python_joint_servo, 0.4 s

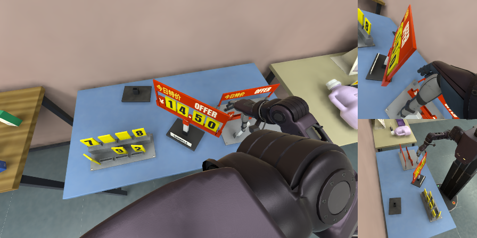R joints -50 31 49 140 56 -68 1, 240 -353 240, 0 3 -100, 100 -2 0, 81, tips 13 -10 103, 18 89 104, 3 90 105, -11 90 102, -24 88 86. Torso joints 800. Base. Camera 105 -35 735, 42 -24 -87, -50 -87 0
arm.servo_j([-0.869, 0.541, 0.851, 2.448, 0.985, -1.191, 0.017])
arm.gripper.move(0.081)
arm.move_thumb(0.013, -0.010, 0.103)
arm.move_index(0.018, 0.089, 0.104)
arm.move_middle(0.003, 0.090, 0.105)
arm.move_ring(-0.011, 0.090, 0.102)
arm.move_little(-0.024, 0.088, 0.086)
torso.move(0.800)
base.move(0.000, 0.000, 0.000)

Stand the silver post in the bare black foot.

arm.servo_j([-0.865, 0.570, 0.990, 2.079, 1.304, -1.112, -0.134])
